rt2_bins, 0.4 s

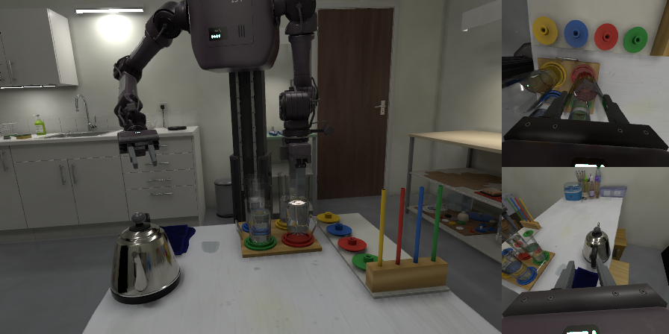R 397 -189 240, 65 54 -53, 64 -77 0, 40. L 365 228 167, 1 0 -100, 95 30 1, 67. Base. Camera 1125 280 395, -95 -22 -22, -21 98 -4

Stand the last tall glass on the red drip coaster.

0 128 128 128 128 128 128 162 125 129 127 128 128 128 123 128 128 128
